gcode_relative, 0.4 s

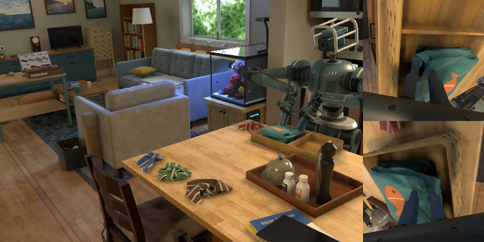R 407 -60 74, 56 17 -81, -82 0 -57, 20. L 398 44 76, 56 -20 -81, 82 1 57, 20. Base. Camera 2116 1200 843, -57 -75 -33, -79 61 -5

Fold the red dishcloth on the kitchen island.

T1 G91 G1 X-7.5 Y-0.7 Z4.1 A0.0 B0.0 C0.0 S29.6
T2 G91 G1 X-6.3 Y1.2 Z3.0 A0.0 B0.0 C0.0 S23.9
